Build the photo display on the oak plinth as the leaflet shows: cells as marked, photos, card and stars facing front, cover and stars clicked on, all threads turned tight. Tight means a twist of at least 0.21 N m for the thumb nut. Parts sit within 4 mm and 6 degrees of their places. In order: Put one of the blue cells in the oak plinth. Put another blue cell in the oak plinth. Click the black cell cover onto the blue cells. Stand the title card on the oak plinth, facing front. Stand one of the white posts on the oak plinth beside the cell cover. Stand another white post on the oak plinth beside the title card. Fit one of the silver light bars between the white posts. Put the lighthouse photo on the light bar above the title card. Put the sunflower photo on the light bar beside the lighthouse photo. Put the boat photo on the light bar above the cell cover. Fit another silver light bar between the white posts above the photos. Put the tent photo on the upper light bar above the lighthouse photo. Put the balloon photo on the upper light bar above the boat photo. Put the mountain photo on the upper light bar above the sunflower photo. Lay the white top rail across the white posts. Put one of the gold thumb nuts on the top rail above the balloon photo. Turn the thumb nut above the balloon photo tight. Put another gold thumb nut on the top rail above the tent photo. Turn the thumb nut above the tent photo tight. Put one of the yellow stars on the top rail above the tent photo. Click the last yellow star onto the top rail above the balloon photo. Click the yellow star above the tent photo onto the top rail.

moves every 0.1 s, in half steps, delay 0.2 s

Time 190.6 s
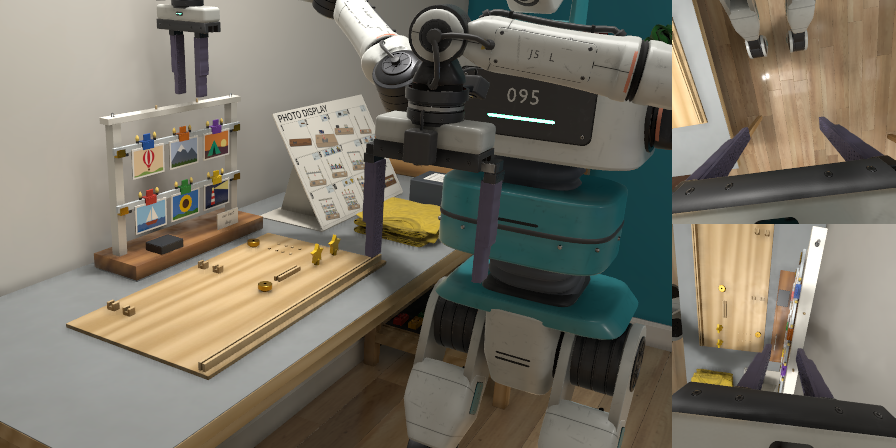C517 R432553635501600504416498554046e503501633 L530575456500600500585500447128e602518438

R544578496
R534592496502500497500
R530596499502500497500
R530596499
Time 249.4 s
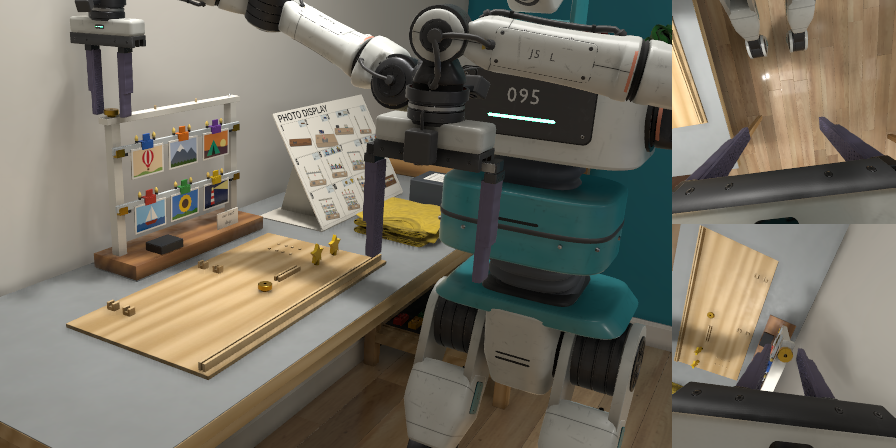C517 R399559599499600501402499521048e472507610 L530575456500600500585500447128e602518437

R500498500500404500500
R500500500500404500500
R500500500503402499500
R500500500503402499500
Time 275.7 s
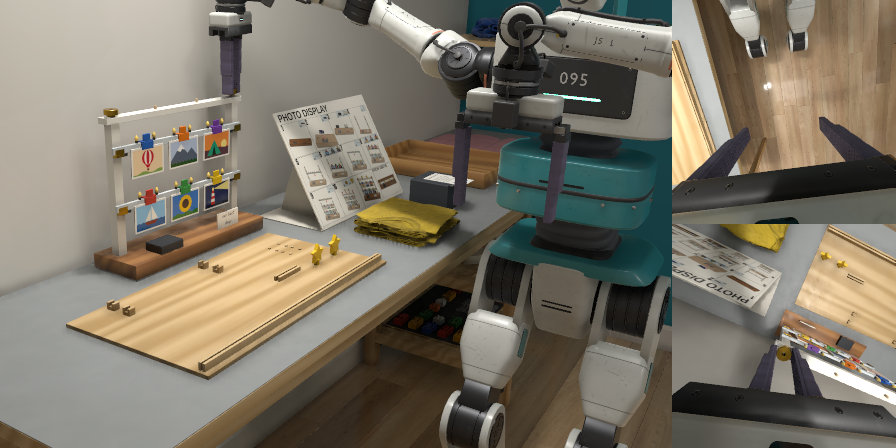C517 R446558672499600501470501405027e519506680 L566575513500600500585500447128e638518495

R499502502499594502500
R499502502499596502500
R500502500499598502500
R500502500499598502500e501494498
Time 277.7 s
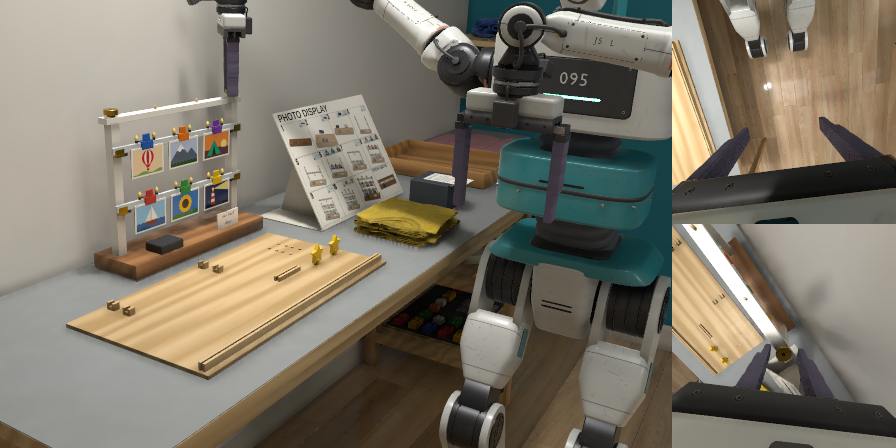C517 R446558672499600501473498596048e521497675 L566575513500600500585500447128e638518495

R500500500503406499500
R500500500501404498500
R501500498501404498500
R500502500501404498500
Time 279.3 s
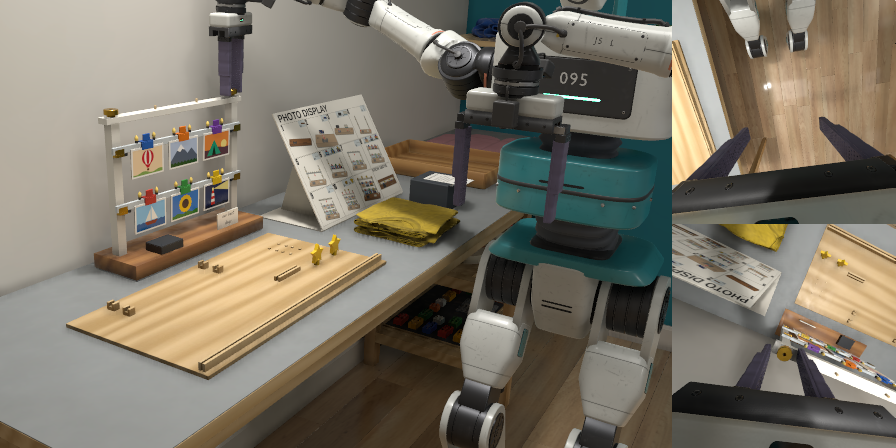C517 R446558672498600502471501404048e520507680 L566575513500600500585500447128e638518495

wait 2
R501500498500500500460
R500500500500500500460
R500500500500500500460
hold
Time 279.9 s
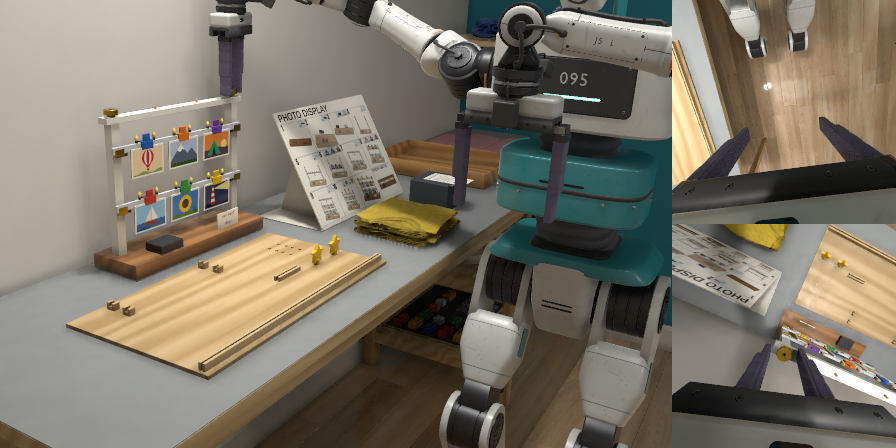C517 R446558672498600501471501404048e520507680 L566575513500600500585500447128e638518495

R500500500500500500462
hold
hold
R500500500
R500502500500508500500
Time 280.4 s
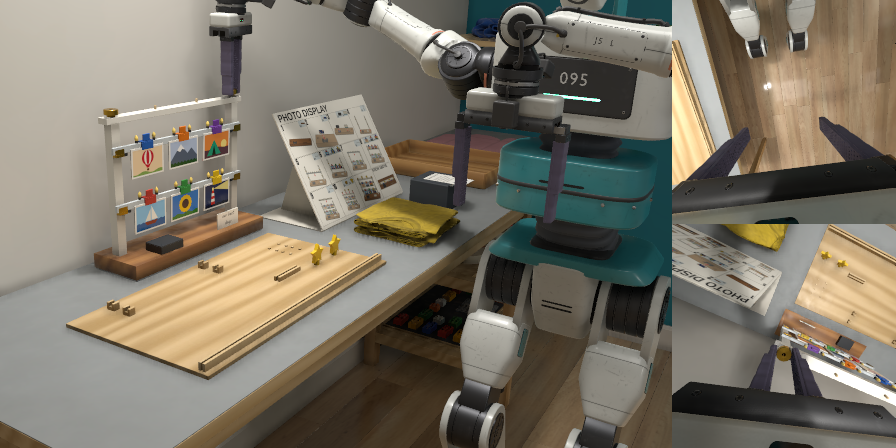C517 R446558672498600501471501404027e519507680 L566575513500600500585500447128e638518495

R500502500500542500500
R500502500500578500500
R500502500499594502500
R500502500499596502500
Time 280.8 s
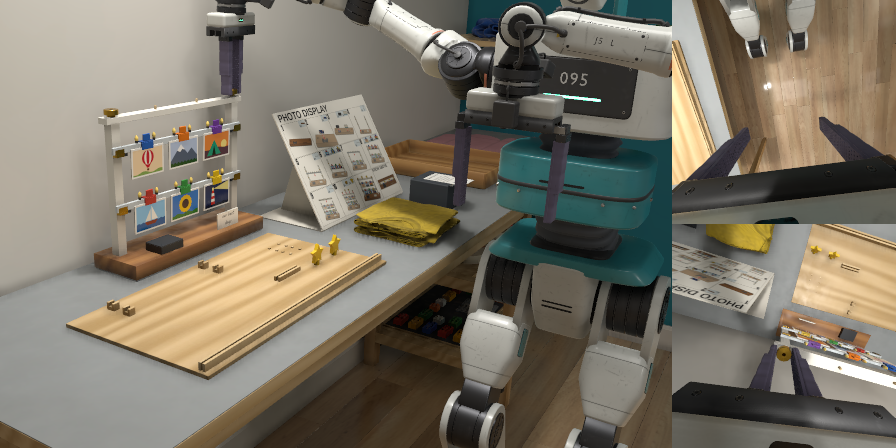C517 R446558672498600501443500418027e520506680 L566575513500600500585500447128e638518495

R499502502499596502500
R499502502499596502500
R497502501499596502500
R498502499499598502500
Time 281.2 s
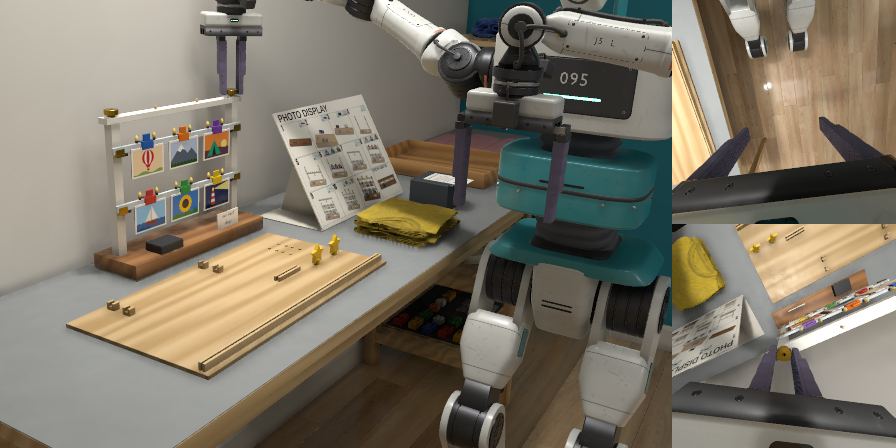C517 R446558672499600502403499477027e520503678 L566575513500600500585500447128e638518495

R500502500498598503500
R499502502498596503500
R499502502499596502500
R497502501499596502500e503492495
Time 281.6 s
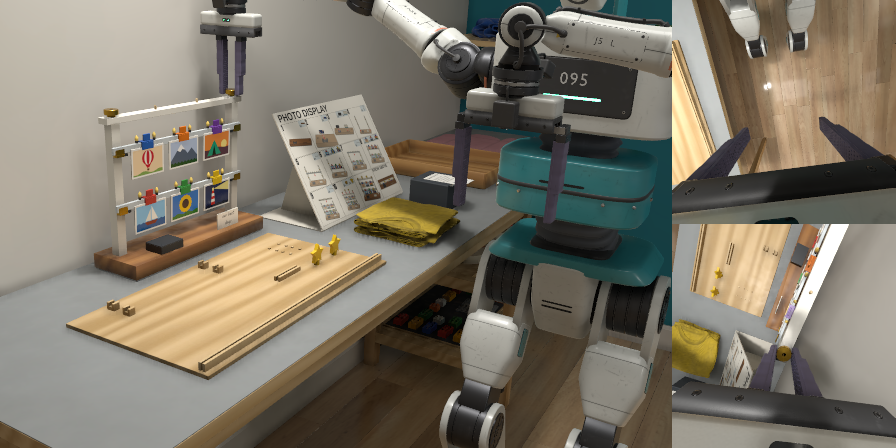C517 R446558672499600501413498549027e521500677 L566575513500600500585500447128e638518495

R498502499499596502500
R500502500499590502521
R499502502499556502500
R499502502502520501500
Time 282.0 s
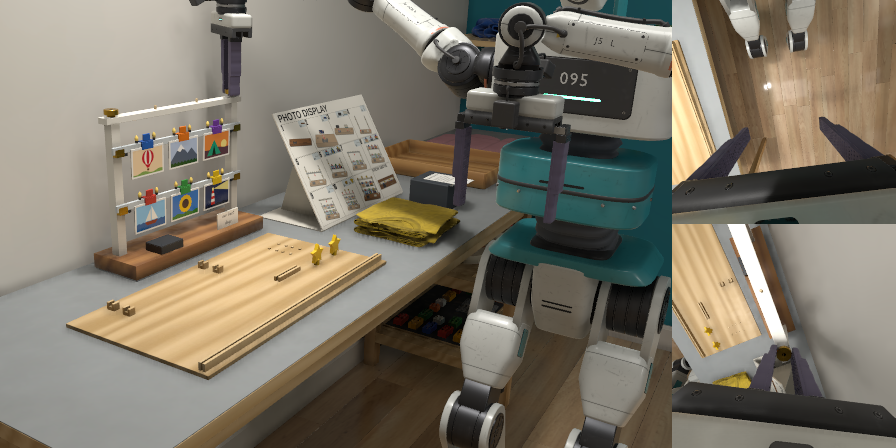C517 R446558672499600501467499594027e521497675 L566575513500600500585500447128e638518495

hold
hold
hold
R500498500500492500500
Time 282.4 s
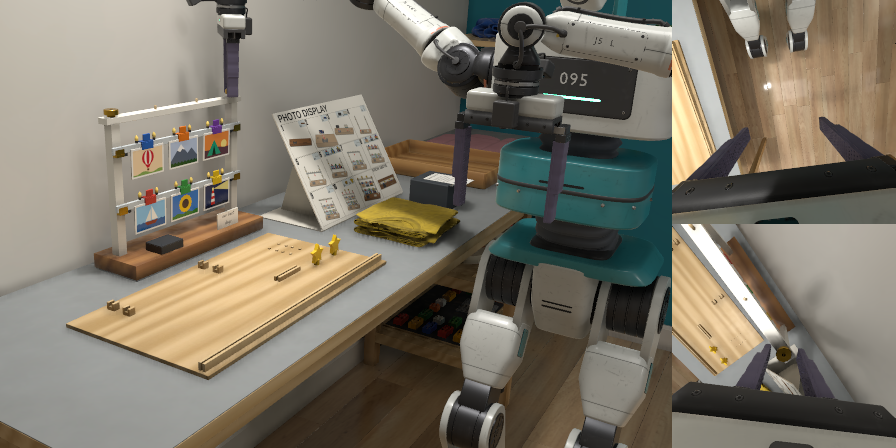C517 R445558672499600502476498597048e521497675 L566575513500600500585500447128e638518495

R500498500500458500500
R500500500500422500500
R500500500501406498500
R500500500501404498500
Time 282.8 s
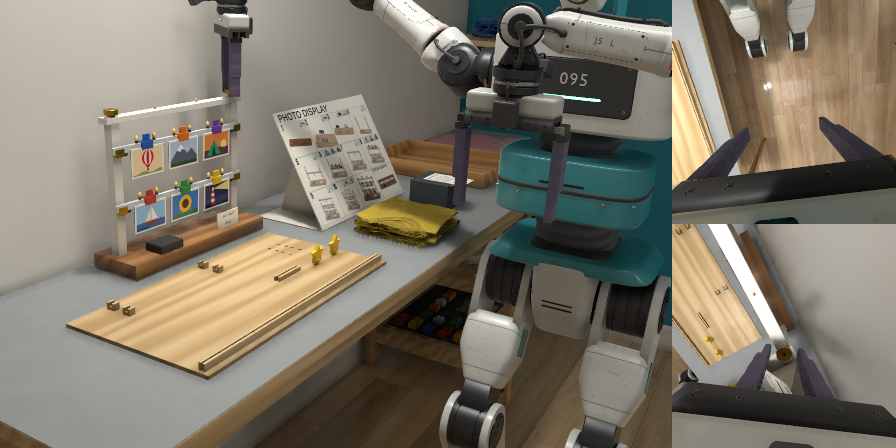C517 R445558672498600502455498589048e521498676 L566575513500600500585500447128e638518495

R498502499501404498500
R500500500501402498500
R500500500503402499500
R500500500503404499500
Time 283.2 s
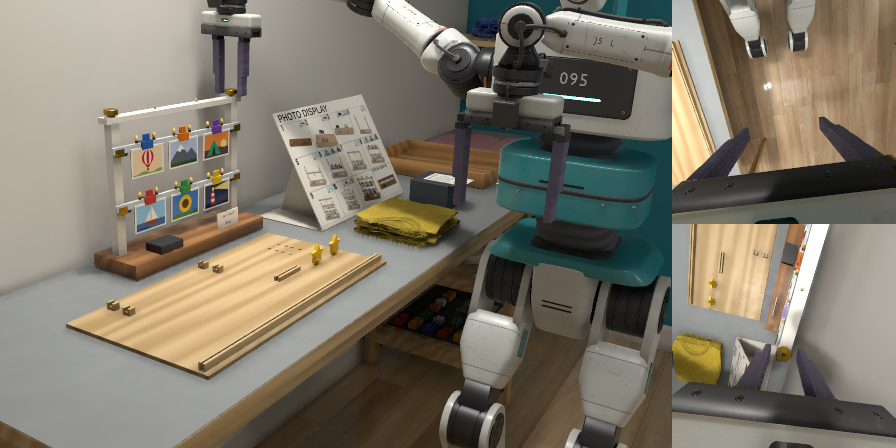C517 R445558672498600501404498527048e521502678 L566575513500600500585500447128e638518495

R501500498502404497500
R500500500502404497500
R500502500501404498500
R500500500501404498500
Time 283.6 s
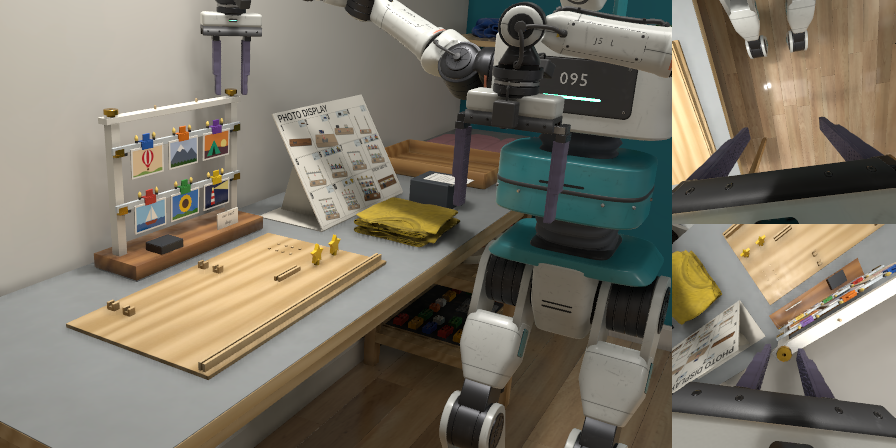C517 R445558672499600501407499463048e520504679 L566575513500600500585500447128e638518495

R500500500503404499500
R500500500503410499500
R500500500501444498500
hold
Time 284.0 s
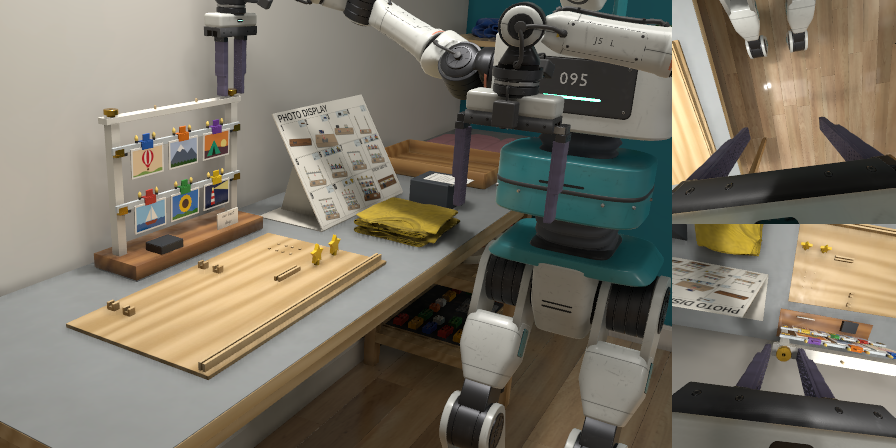C517 R445558672498600502463501407048e520507680 L566575513500600500585500447128e638518495

R500500500500498500500
hold
hold
hold
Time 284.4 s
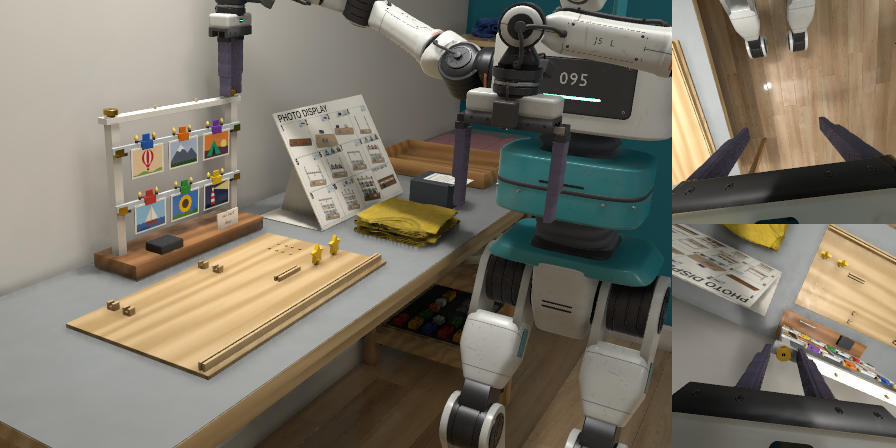C517 R445558672498600501471501404048e519507680 L566575513500600500585500447128e638518495

R500498500500500500460
R500498500500500500460
R500498500500500500460
R500500500500500500460
R500500500500500500490
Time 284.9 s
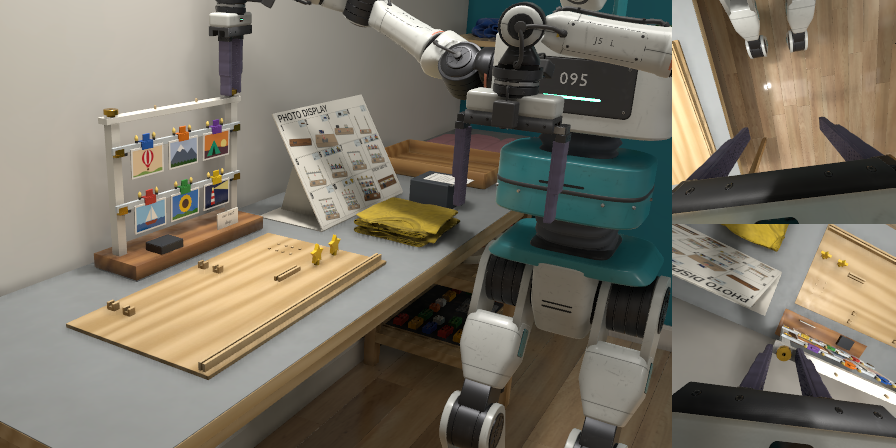C517 R445558672498600501471501404031e519507680 L566575513500600500585500447128e638518495

R500500500500500500490
R500500500500500500490
R500502500
R500504500500506500500
R500504500500540500500
R499504502500578500500
R499504502497596501500
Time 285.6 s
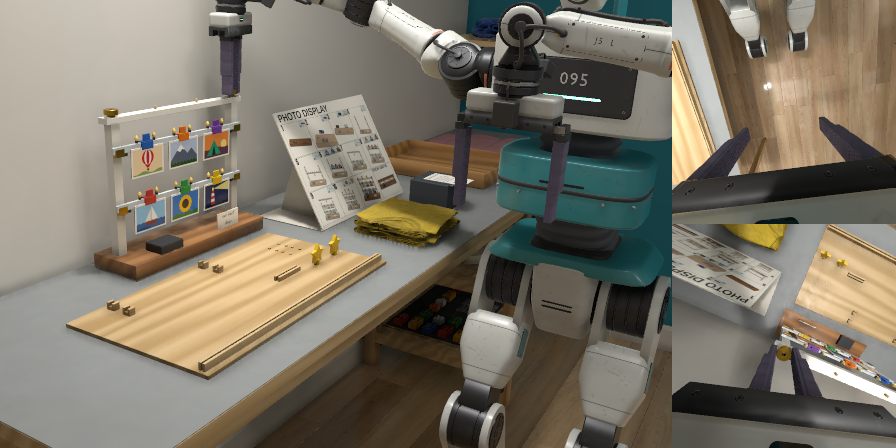C517 R445558672498600501465501406027e519506680 L566575513500600500585500447128e638518495

R499504502499598502500
R500504500499598502500
R500504500499598502500
R499504502499598502500
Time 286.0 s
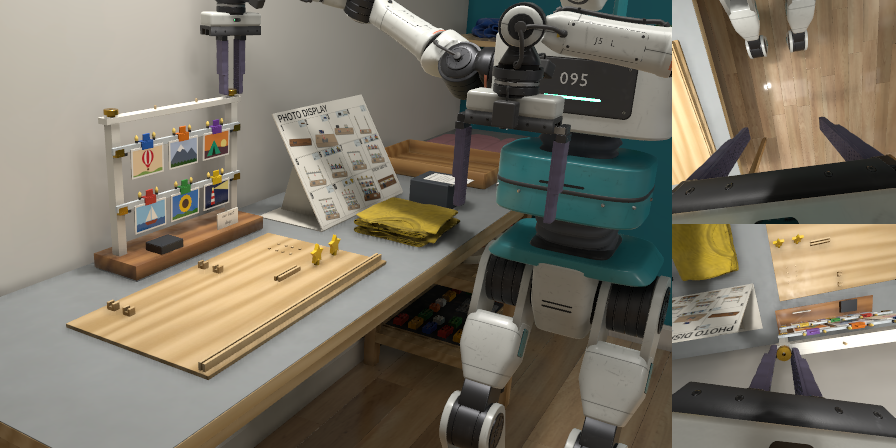C517 R445558672499600502418500443027e520505679 L566575513500600500585500447128e638518495

R497504501499598502500
R497504501499598502500
R499502502498598503500
R499502502498600503500
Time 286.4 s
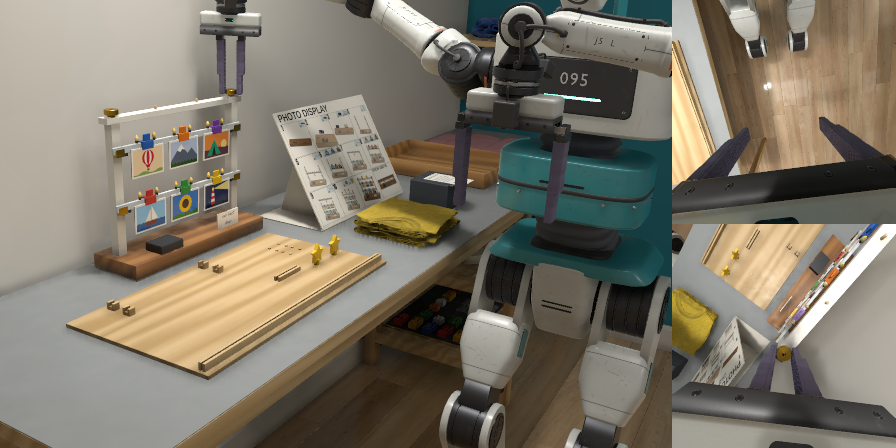C517 R446558672499600502401499513027e520502677 L566575513500600500585500447128e638518495

R499502502499598502500e502492497
R499502502499596502500
R498502499499590502521
R500502500502556501500
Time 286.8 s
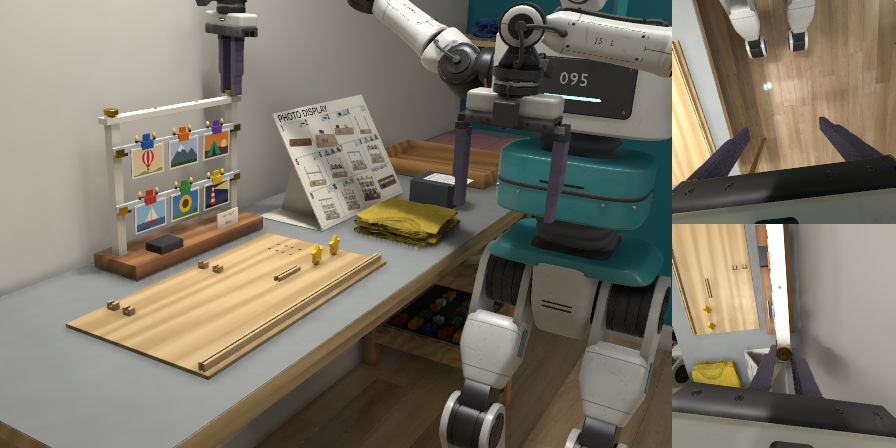C517 R446558672499600501437499577027e521499676 L566575513500600500585500447128e638518495

R499502502502520501500
R499502502
hold
hold
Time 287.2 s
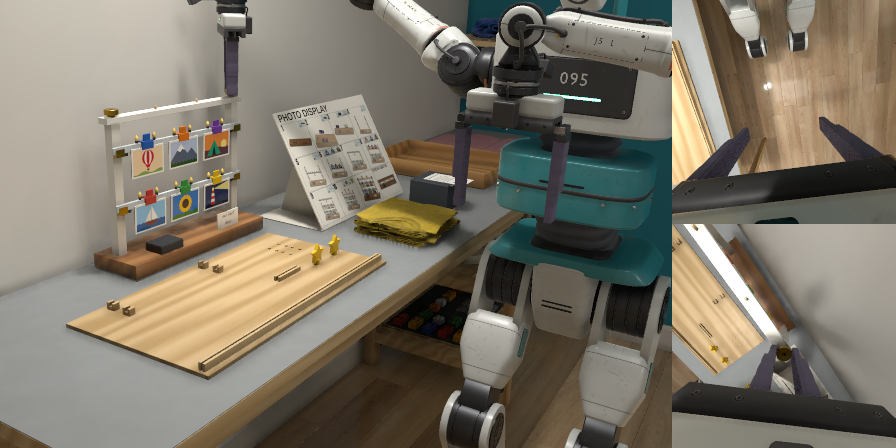C517 R445558672499600501476498597041e521497675 L566575513500600500585500447128e638518495

R500500500500492500500
R500500500500458500500
R500500500501422498500
R500500500501406498500
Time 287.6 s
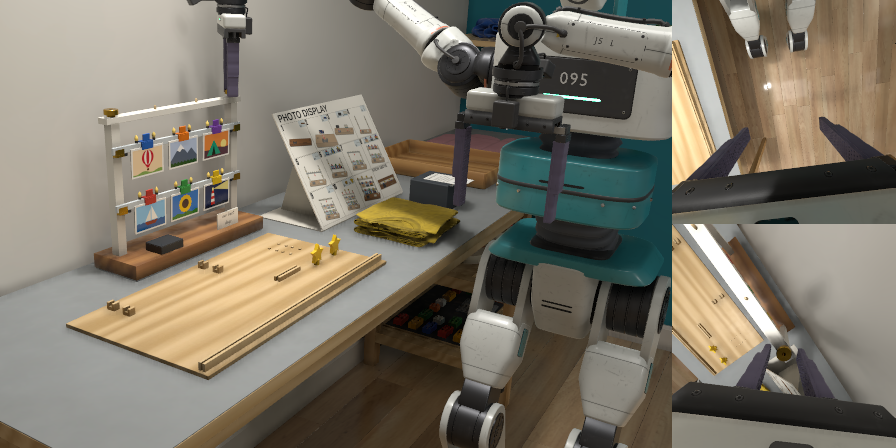C517 R445558672498600502474498596048e521497675 L566575513500600500585500447128e638518495

R500500500501404498500
R500500500501404498500
R500500500501404498500
R498500499503402499500
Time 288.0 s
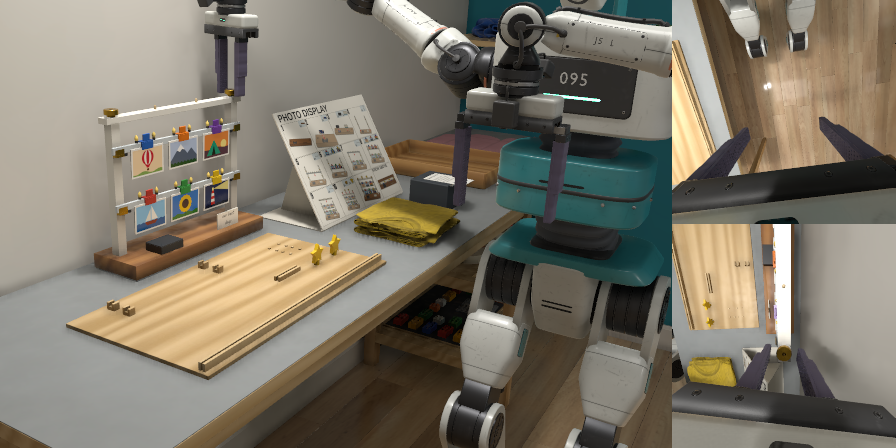C517 R445558672498600501415498552048e521501678 L566575513500600500585500447128e638518495

R500500500503402499500
R502500501501404498500
R500500500501404498500
R498502499501404498500
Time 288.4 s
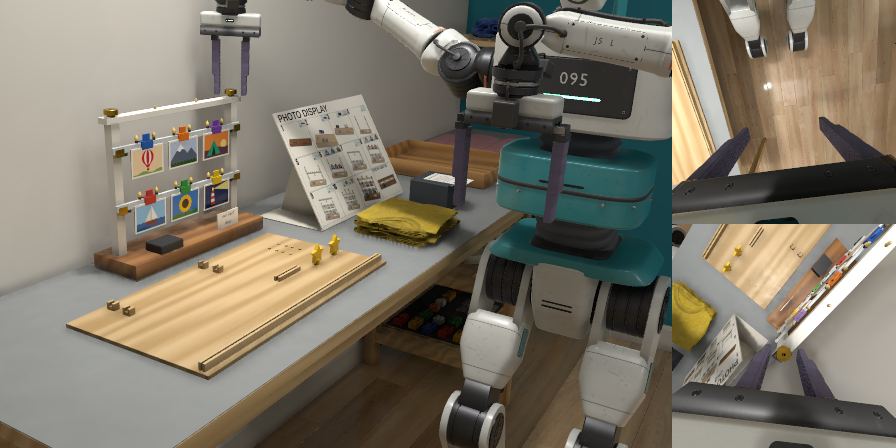C517 R445558672498600502401498490048e520503679 L566575513500600500585500447128e638518495

R501500498502404497500
R502500501504404498500
R500500500503410499500
R500500500500444500500
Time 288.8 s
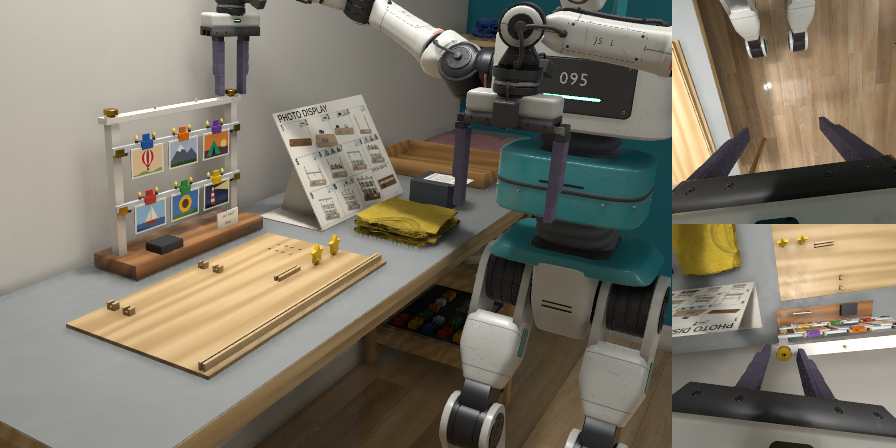C517 R445558672499600501433500425048e519506679 L566575513500600500585500447128e638518495

R500500500500480500500
hold
hold
hold
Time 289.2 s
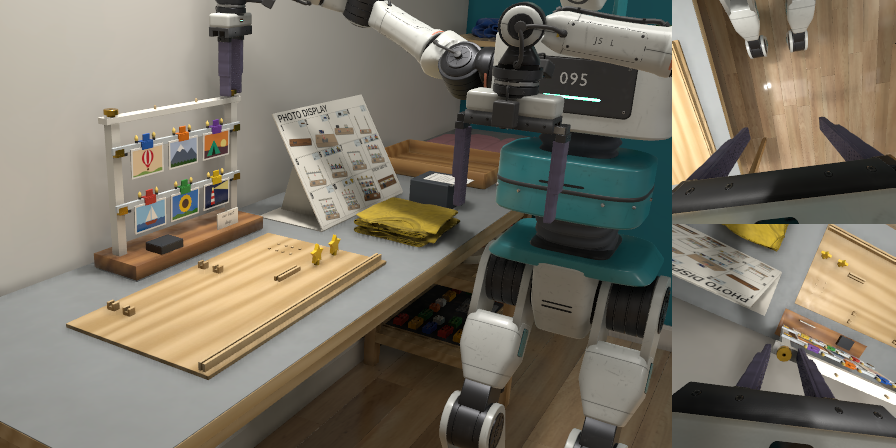C517 R445558672498600501472501404048e519507680 L566575513500600500585500447128e638518495

R498498499500502500460
R498498499500500500460
R500500500500500500460
R499502502500500500460
R500500500500500500473
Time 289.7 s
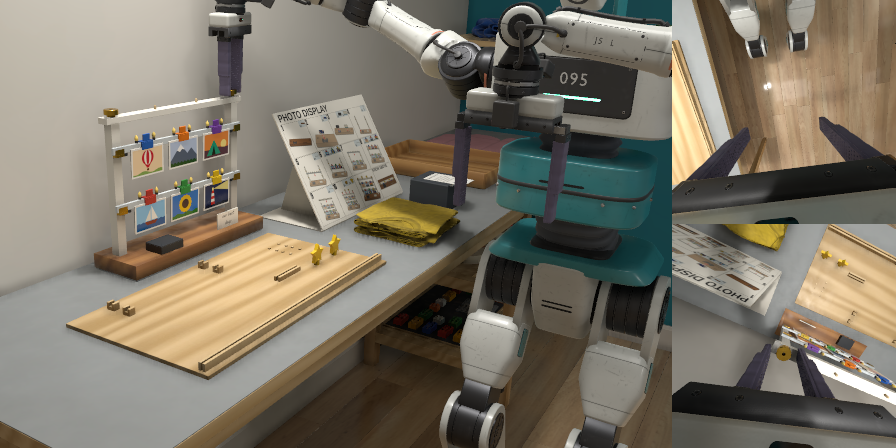C517 R445558672498600501471501404033e519507680 L566575513500600500585500447128e638518495

R500500500
hold
R500502500
R500504500500508500500
R500504500500542500500
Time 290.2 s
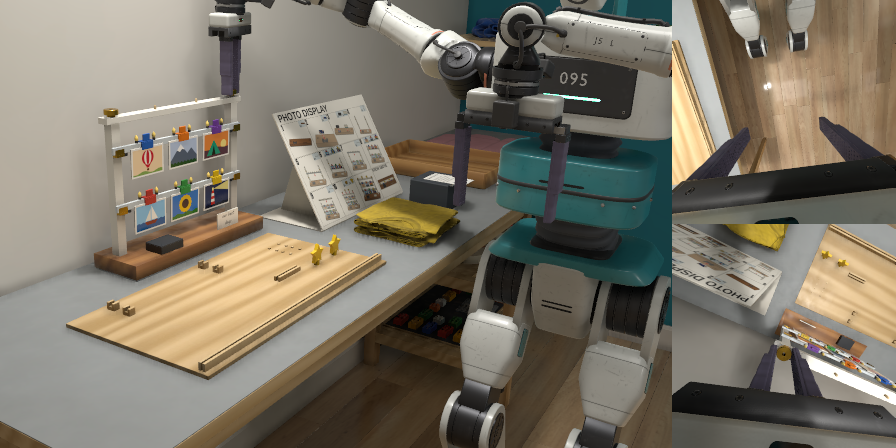C517 R445558672498600501471501404027e519507680 L566575513500600500585500447128e638518495

R500504500497578501500
R500504500497594501500
R499504502499598502500
R498504499499598502500
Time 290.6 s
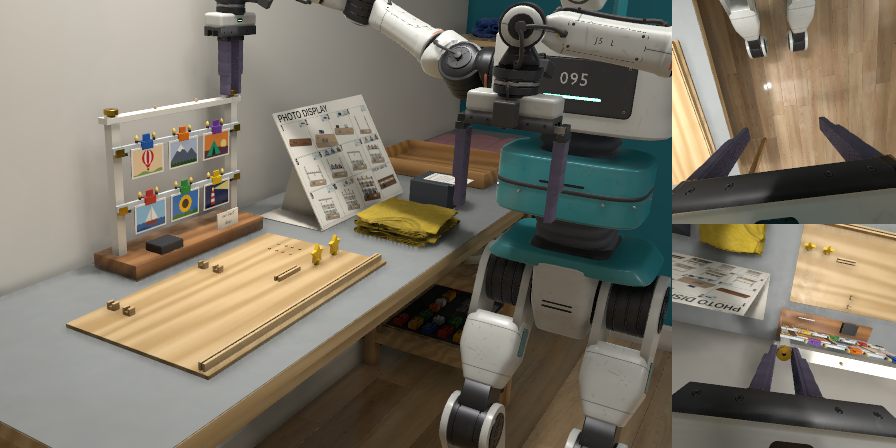C517 R445558672498600501436500423027e519506679 L566575513500600500585500447128e638518495

R500504500497598501500
R500504500497598501500
R497504501499598502500
R497504501499598502500
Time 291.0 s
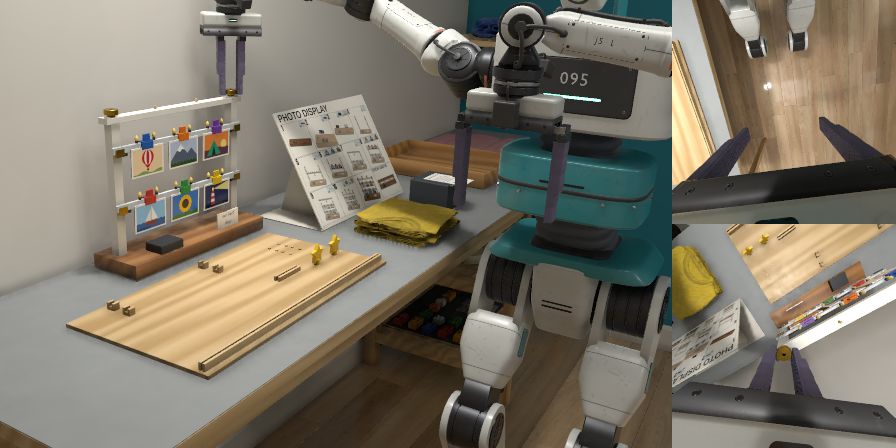C517 R445558672499600502403499477027e520503678 L566575513500600500585500447128e638518495

R500502500499598502500
R500502500499598502500e504492498
R499502502498598503500
R497502501498598503500
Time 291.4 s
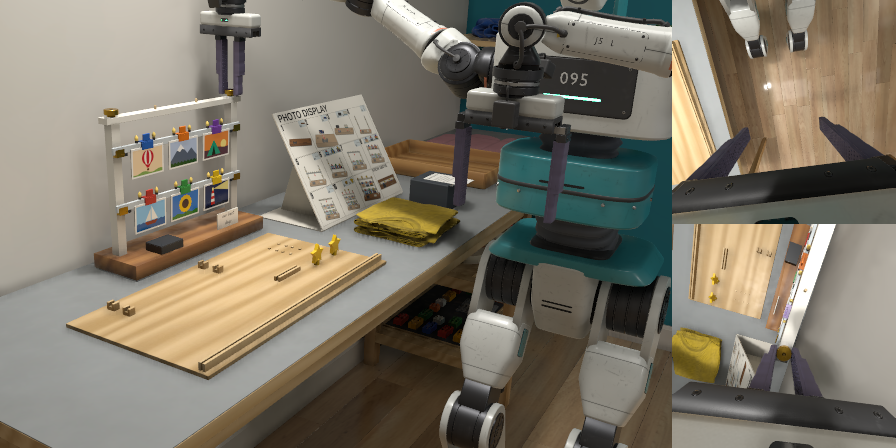C517 R445558672499600502418498557027e520500677 L566575513500600500585500447128e638518495

R499502502499590502521
R500502500500556500500
R500502500
R499502502502502501500
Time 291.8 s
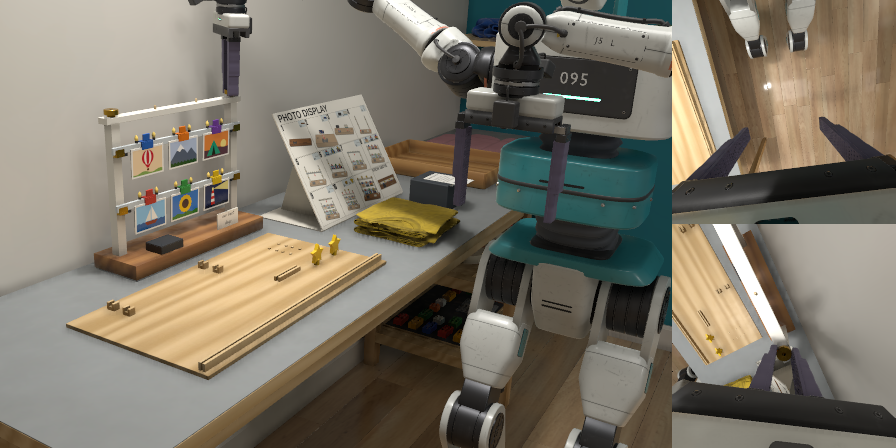C517 R445558672498600501467499594027e521498676 L566575513500600500585500447128e638518495

R500500500502494501500
R500500500500458500500
R500500500501420498500
R498500499501406498500
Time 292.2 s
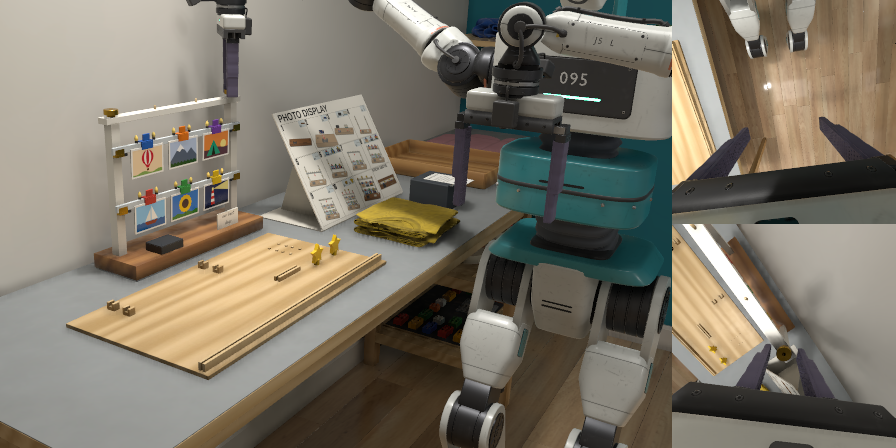C517 R445558672498600502474498597048e521498675 L566575513500600500585500447128e638518495

R498500499501404498500
R500500500501404498500
R502500501501404498500
R500500500503404499500
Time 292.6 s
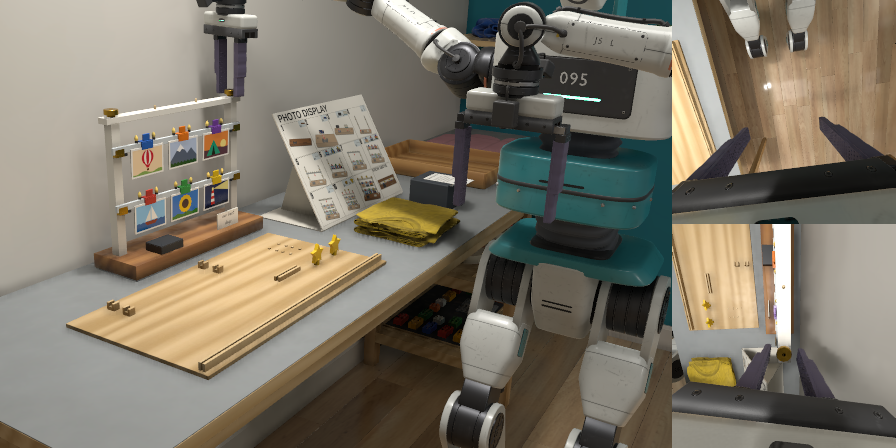C517 R445558672498600501415498552048e520502678 L566575513500600500585500447128e638518495

R500500500503402499500
R500500500501402498500
R500500500501404498500
R500500500501404498500
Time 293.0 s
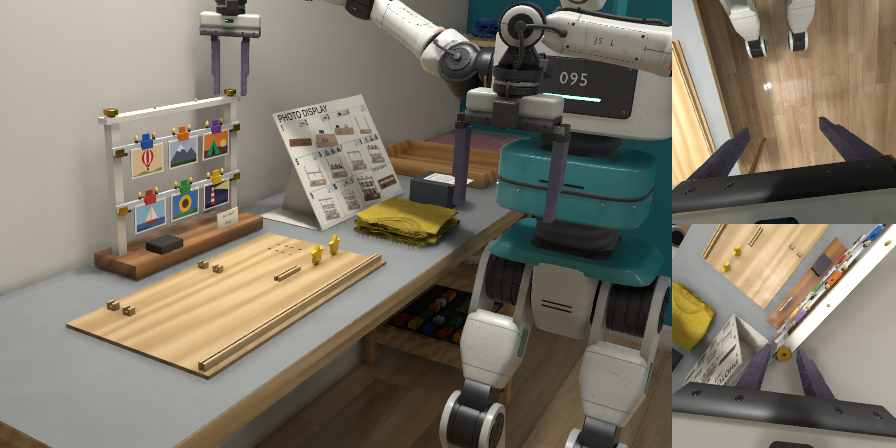C517 R445558672498600501402498480048e520504679 L566575513500600500585500447128e638518495

R501500498502404497500
R500500500504404498500
R500502500503410499500
R500500500500444500500
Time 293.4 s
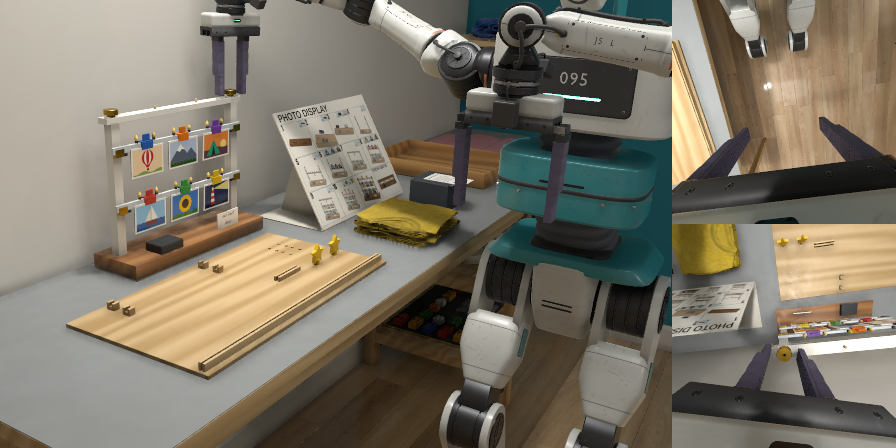C517 R445558672499600501441500420048e519507679 L566575513500600500585500447128e638518495

hold
R500500500500498500500
hold
hold
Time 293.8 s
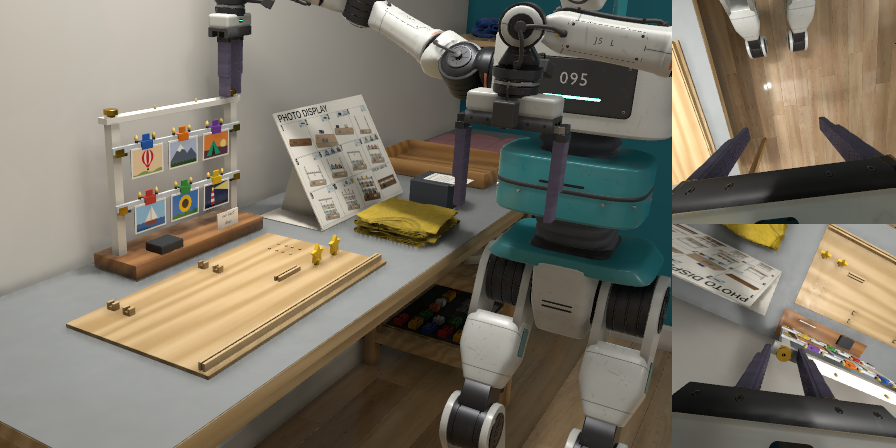C517 R445558672498600501471501404048e519507680 L566575513500600500585500447128e638518495

R499498502501500498500
R499498502499500497460
R499500502499500497460
R500500500500500500460
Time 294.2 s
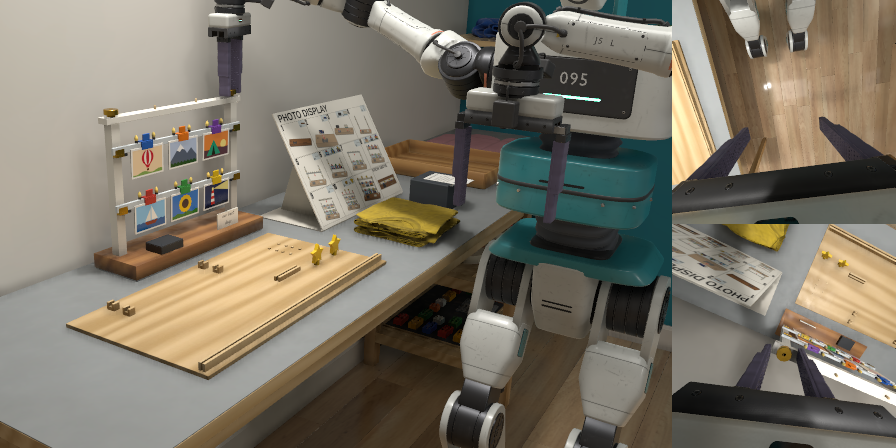C517 R445558672499600501471501404048e518507679 L566575513500600500585500447128e638518495

hold
hold
R500500500500500500471
hold
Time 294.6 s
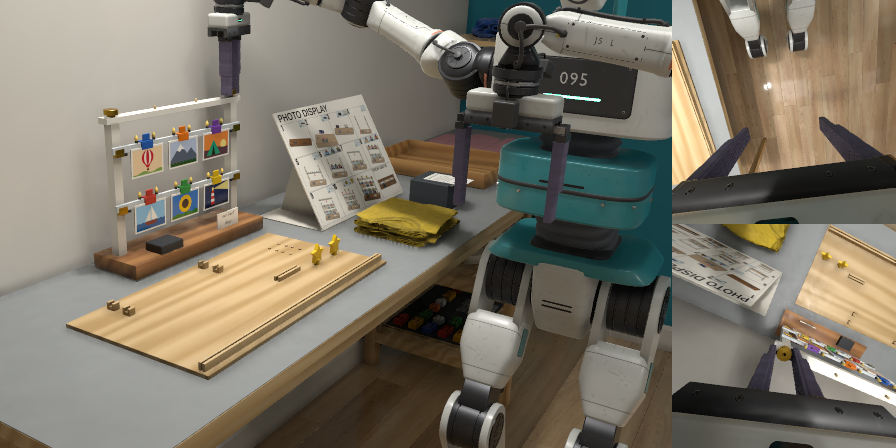C517 R445558672499600501471501404027e518507679 L566575513500600500585500447128e638518495

R500502500
R500502500500508500500
R499504502500542500500
R499504502500578500500
R500502500500594500500
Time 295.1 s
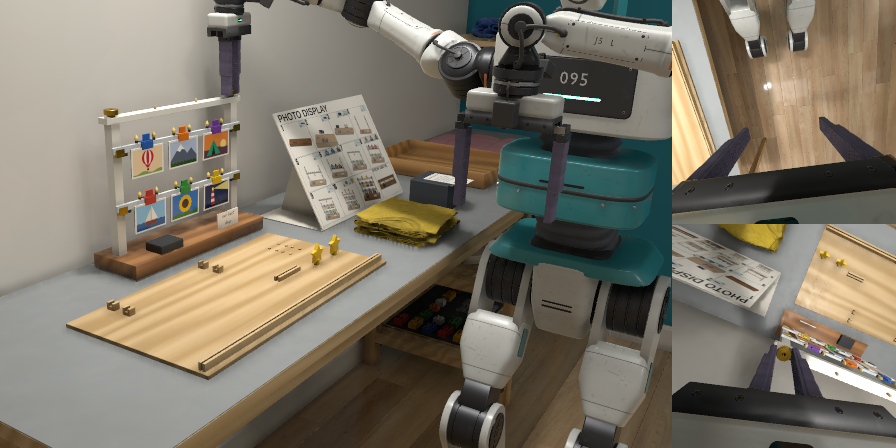C517 R445558672499600501459501409027e518507679 L566575513500600500585500447128e638518495

R500502500499598502500
R500502500499598502500
R499502502500596500500
R499502502500596500500
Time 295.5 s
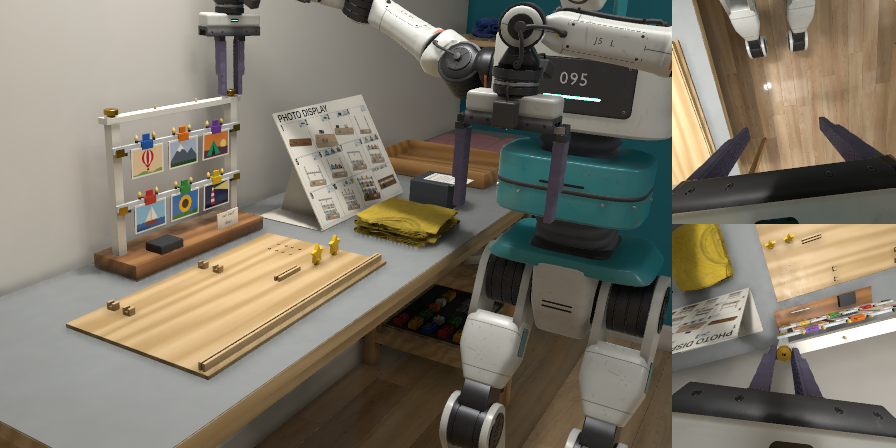C517 R445558672500600501408500460027e519505678 L566575513500600500585500447128e638518495

R500502500499598502500
R500502500501598503500
R499502502502596501500e502494497
R499502502500596500500
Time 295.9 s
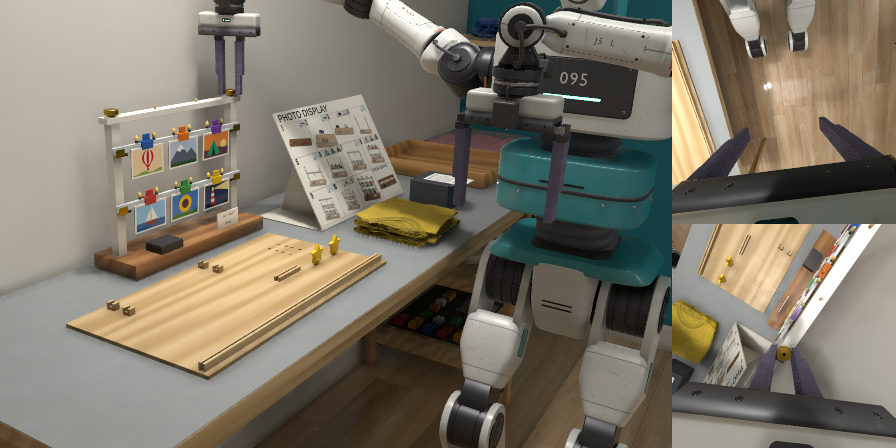C517 R445558672500600501406499533027e519502677 L566575513500600500585500447128e638518495

R499502502499596502500
R500502500501596503500
R500502500502590501521
R499502502500556500500
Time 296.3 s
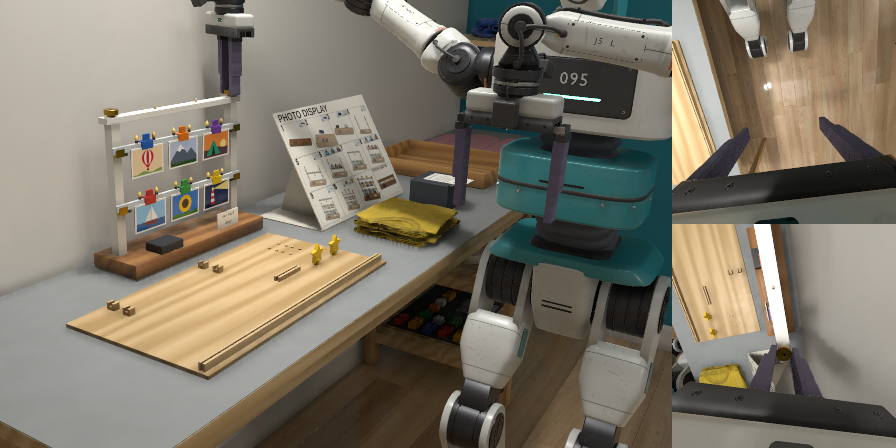C517 R445558672500600501452499588027e520500676 L566575513500600500585500447128e638518495

R497502501500520500500
hold
R500498500502492501500
R500498500502458501500
